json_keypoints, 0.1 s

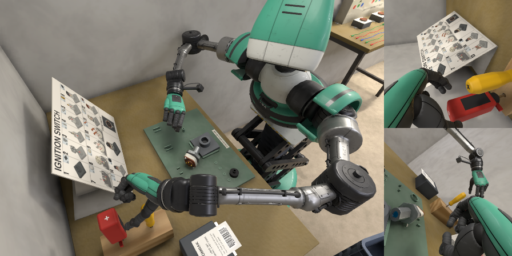R 512 -72 112, 45 40 -80, 21 82 53, 2, tips 17 34 107, 18 59 108, 6 43 74, -10 40 66, -21 39 59. L 761 177 227, 78 -4 -62, 7 100 2, 60, tips 15 -9 125, 23 -84 126, 7 -84 125, -10 -40 66, -21 -39 60. Base. Camera 735 439 745, -34 -58 -74, -87 50 0
{"right": {"points": [458.7, -120.4, 207.9, 510.0, -81.4, 106.0, 514.6, -63.3, 117.6], "thumb": [17.2, 34.3, 106.8], "index": [18.3, 59.5, 108.3], "middle": [5.8, 43.1, 73.7], "ring": [-9.6, 40.2, 66.3], "little": [-21.0, 38.6, 59.3]}, "left": {"points": [666.9, 182.3, 301.3, 763.8, 217.0, 227.9, 758.2, 137.3, 226.3], "thumb": [14.9, -9.2, 124.6], "index": [23.3, -84.2, 125.7], "middle": [6.5, -83.9, 125.5], "ring": [-9.8, -40.1, 66.2], "little": [-21.0, -38.9, 59.6]}, "base": [0.0, 0.0, 0.000]}

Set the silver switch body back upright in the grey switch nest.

{"right": {"points": [459.0, -120.3, 207.4, 510.2, -81.3, 105.6, 514.8, -63.3, 117.1], "thumb": [17.3, 34.3, 106.9], "index": [18.2, 59.2, 108.3], "middle": [5.7, 43.2, 74.1], "ring": [-9.6, 40.3, 66.5], "little": [-20.9, 38.9, 59.7]}, "left": {"points": [660.8, 182.0, 315.8, 756.4, 210.3, 241.0, 751.7, 143.0, 239.9], "thumb": [14.9, -17.2, 124.6], "index": [23.3, -77.2, 125.7], "middle": [6.5, -75.0, 125.5], "ring": [-9.8, -40.6, 65.7], "little": [-20.7, -38.8, 59.7]}, "base": [0.1, 0.0, 0.000]}
